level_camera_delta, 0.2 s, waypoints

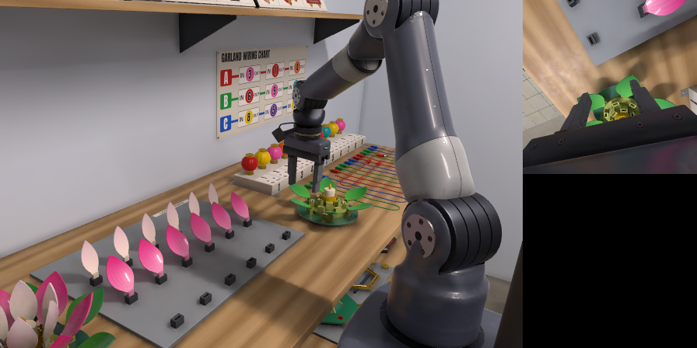R 122 396 1028, 0 100 0, -74 0 67, 64. Base. Camera 525, 1 34 94, 100 -4 0

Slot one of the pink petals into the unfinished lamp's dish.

R467494500501535499500 B500500500
